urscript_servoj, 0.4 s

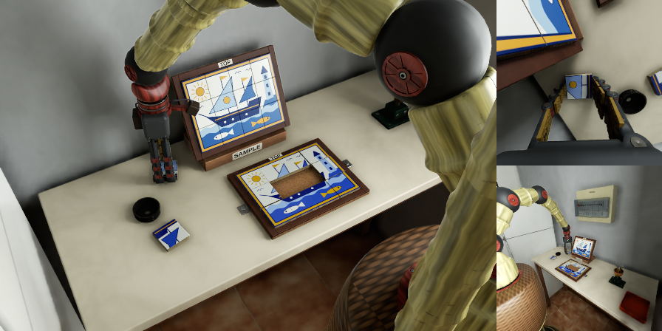R joints -22 42 28 68 0 40 -50, 666 253 845, 0 0 -100, -95 31 0, 56. Torso joints 283. Camera -139 424 1663, 63 -30 -72, -43 -90 0
servoj([-0.3787, 0.7414, 0.4966, 1.1905, -0.0022, 0.7064, -0.8701])
rq_move(147)
set_torso([0.283])

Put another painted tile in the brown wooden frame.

servoj([-0.3778, 0.7422, 0.4960, 1.1898, -0.0027, 0.7083, -0.8706])
rq_move(159)
